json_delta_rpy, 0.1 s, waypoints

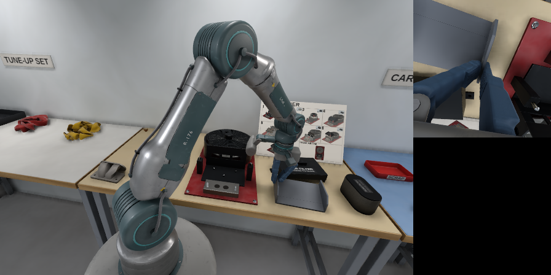R 179 -496 47, 0 0 -100, 52 86 0, 4. Base. Camera -322 -41 536, 85 -27 -45, -29 -96 2

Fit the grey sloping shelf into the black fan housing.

{"arm": {"position": {"x": 0.4, "y": 0.5, "z": 17.8}, "rotation": {"roll": 0.2, "pitch": -0.1, "yaw": 0.5}, "grip": 0.00}, "base": {"forward": 0.1, "left": 0.0, "turn_left": 0.0}}
